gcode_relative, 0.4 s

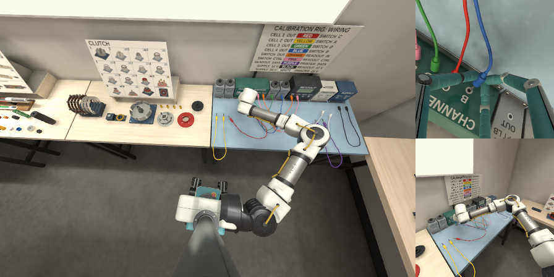R 791 -164 47, 54 -3 -84, -11 99 -10, 6, tips 0 -18 198, 2 4 198, -5 4 198. Base. Camera 112 0 925, 36 5 -93, 13 -99 0

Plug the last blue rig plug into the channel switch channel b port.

G91 G1 X9.1 Y0.2 Z0.6 A0.0 B0.2 C-0.3 S27.1
